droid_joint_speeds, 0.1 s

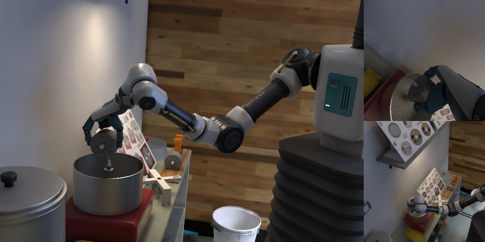R joints 48 9 76 -24 -97 27, 586 -398 310, -14 -14 -98, 71 -71 0, 70, tips 15 5 125, 24 90 126, 6 90 126, -10 43 56, -22 42 51. Torso joints 359. Base. Camera 1082 589 692, -59 -76 -27, -80 59 8

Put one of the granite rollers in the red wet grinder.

[0.00, -0.01, -0.03, -0.01, 0.03, 0.01, 0.42, 0.000, 0.000, 0.000, 0.000, 0.000, 0.000, 0.000, 0.000, 0.000, 0.000, 0.000, 0.000, 0.000, 0.000, 0.000, 0.000, 0.000, 0.000, 0.00]
